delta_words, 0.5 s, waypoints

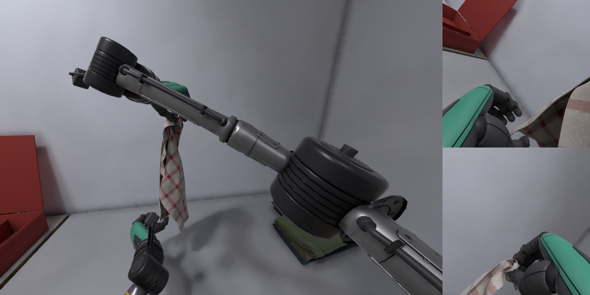R -128 63 463, 14 81 57, 20 -58 79, 0, tips 16 47 121, 20 61 127, 2 57 126, -13 50 122, -27 51 109. L -200 394 458, 21 27 94, 98 -1 -22, 31, tips 15 -23 124, 21 -70 125, 4 -69 125, -12 -70 122, -28 -72 109. Base. Head -8 8. Camera 546, 1 30 95, 100 -2 0

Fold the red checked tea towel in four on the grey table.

R right 0t505533479i499470486m503486492r500500500l500500500 L right 0 close 14t500495500i500509500m500509500r500511500l501510500 B500500500
